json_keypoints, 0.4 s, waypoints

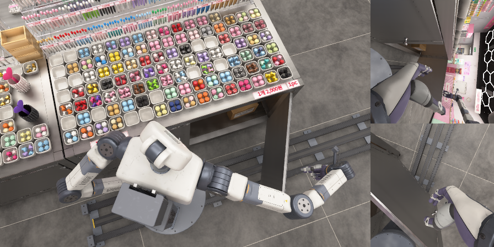R 328 -654 552, -19 78 -59, 29 -53 -79, 39, tips 15 20 124, 23 74 125, 6 74 125, -10 40 66, -21 39 60. L 133 5 568, 25 -89 38, -83 1 55, 96, tips 15 12 123, 21 -106 124, 4 -106 125, -13 -107 122, -28 -104 102. Base. Camera -108 -148 1992, 31 11 -94, 32 -95 0
{"right": {"points": [350.9, -747.4, 622.8, 319.1, -637.9, 575.1, 336.4, -669.4, 528.1], "thumb": [15.1, 19.8, 124.4], "index": [23.4, 74.1, 125.0], "middle": [6.3, 73.7, 125.2], "ring": [-9.8, 40.2, 66.1], "little": [-21.3, 39.2, 59.8]}, "left": {"points": [104.0, 112.0, 522.4, 85.2, 5.2, 599.8, 181.8, 4.6, 535.7], "thumb": [15.0, 12.0, 123.1], "index": [21.1, -105.7, 124.2], "middle": [4.0, -106.2, 125.3], "ring": [-12.6, -106.9, 121.5], "little": [-28.2, -104.4, 102.2]}, "base": [0.0, 0.0, 0.000]}

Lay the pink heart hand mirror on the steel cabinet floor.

{"right": {"points": [446.7, -661.7, 719.2, 425.7, -549.7, 671.4, 448.5, -580.4, 626.2], "thumb": [14.7, 18.8, 124.5], "index": [23.6, 74.3, 125.2], "middle": [6.2, 73.7, 125.2], "ring": [-9.9, 40.3, 66.3], "little": [-21.4, 39.3, 59.2]}, "left": {"points": [103.9, 112.0, 522.5, 85.2, 5.1, 599.8, 181.9, 4.7, 535.7]}, "base": [0.0, 0.1, 0.000]}
